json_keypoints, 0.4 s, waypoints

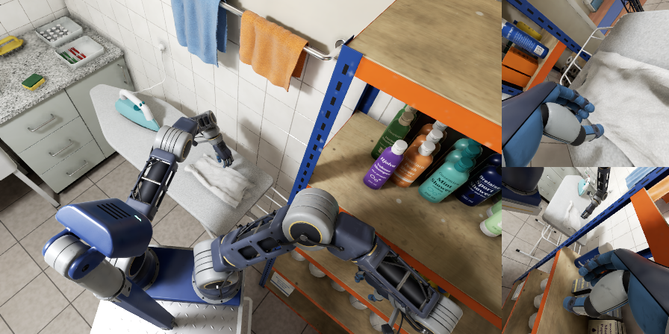R 167 -547 1249, 0 0 -100, 86 51 0, 37, tips 12 14 105, 18 64 105, 3 65 105, -11 64 102. L 726 -86 948, 0 0 -100, 63 78 0, 20, tips 12 -23 105, 18 -55 105, 3 -56 105, -10 -56 102. Camera -32 -202 2106, 54 -1 -84, 7 -100 6
{"right": {"points": [167.6, -547.5, 1369.0, 142.8, -561.8, 1249.0, 192.2, -532.9, 1249.0], "thumb": [12.5, 14.3, 104.6], "index": [17.5, 63.8, 105.1], "middle": [3.5, 64.5, 105.3], "ring": [-10.6, 64.3, 101.9]}, "left": {"points": [726.3, -86.4, 1068.1, 738.7, -70.5, 948.1, 713.4, -101.7, 948.1], "thumb": [12.1, -22.9, 104.6], "index": [17.6, -55.5, 105.5], "middle": [3.3, -55.7, 105.1], "ring": [-10.5, -56.1, 102.2]}}

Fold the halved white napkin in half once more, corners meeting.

{"right": {"points": [167.5, -547.6, 1369.0, 142.7, -561.9, 1249.0, 192.2, -532.9, 1249.0], "thumb": [12.6, 14.3, 104.6], "middle": [3.5, 65.1, 105.0]}, "left": {"points": [682.9, -168.6, 1070.8, 698.5, -148.8, 950.8, 666.6, -188.1, 950.8], "thumb": [13.1, -16.5, 104.7], "index": [17.6, -62.2, 105.5], "middle": [3.3, -62.5, 105.2], "ring": [-10.5, -62.8, 102.3]}}
